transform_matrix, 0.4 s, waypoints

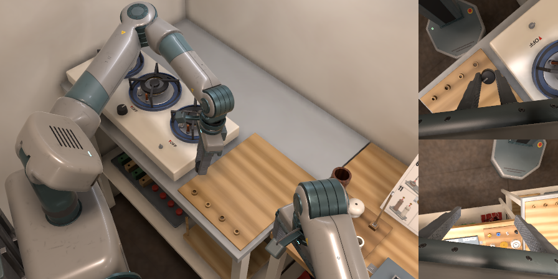R 432 -262 274, 0 0 -100, 0 100 0, 128. L 432 188 90, -16 4 -99, 25 97 0, 33. Base. Camera 108 -522 1135, 28 58 -77, 90 -44 0
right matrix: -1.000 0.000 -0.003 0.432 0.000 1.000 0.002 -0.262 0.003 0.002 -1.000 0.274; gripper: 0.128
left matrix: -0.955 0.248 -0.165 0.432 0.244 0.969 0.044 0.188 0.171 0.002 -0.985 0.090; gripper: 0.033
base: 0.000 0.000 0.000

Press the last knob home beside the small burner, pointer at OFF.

right matrix: -1.000 0.000 -0.003 0.431 0.000 1.000 0.000 -0.262 0.003 0.000 -1.000 0.274
left matrix: -0.739 -0.661 -0.132 0.385 -0.651 0.751 -0.111 0.280 0.172 0.004 -0.985 0.107; gripper: 0.023
